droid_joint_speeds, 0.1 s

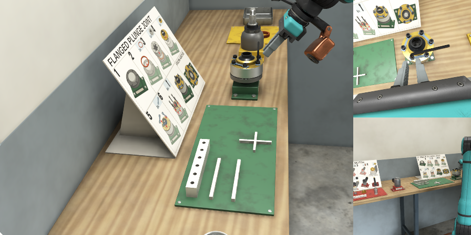R joints 53 0 107 36 52 115, 547 -479 947, 62 -6 -79, -10 -100 0, 18. Camera 655 687 1427, 13 -85 -51, -99 -11 -8

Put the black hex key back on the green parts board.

[-0.12, 0.11, -0.04, 0.01, -0.13, 0.04, 0.84]
